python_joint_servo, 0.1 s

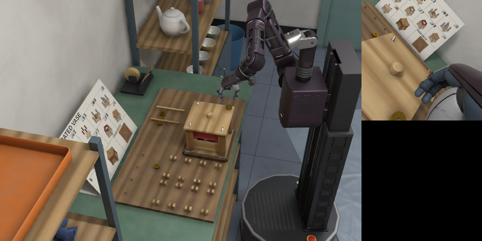R joints 153 15 -109 124 107 -71 106, 355 30 240, 0 0 -100, 99 -11 0, 35, tips 12 15 104, 20 63 105, 5 63 105, -8 34 56, -18 33 50. Torso joints 545. Base. Camera 491 1536 1468, 3 -74 -67, -100 -1 -4
arm.servo_j([2.670, 0.262, -1.896, 2.157, 1.862, -1.241, 1.848])
arm.gripper.move(0.035)
arm.move_thumb(0.012, 0.015, 0.104)
arm.move_index(0.020, 0.063, 0.105)
arm.move_middle(0.005, 0.063, 0.105)
arm.move_ring(-0.008, 0.034, 0.056)
arm.move_little(-0.018, 0.033, 0.050)
torso.move(0.545)
base.move(0.000, 0.000, 0.000)

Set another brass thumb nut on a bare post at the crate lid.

arm.servo_j([2.621, 0.337, -1.931, 2.114, 1.803, -1.229, 1.705])
arm.gripper.move(0.036)
arm.move_thumb(0.013, 0.015, 0.104)
arm.move_ring(-0.008, 0.033, 0.056)
arm.move_little(-0.017, 0.033, 0.050)
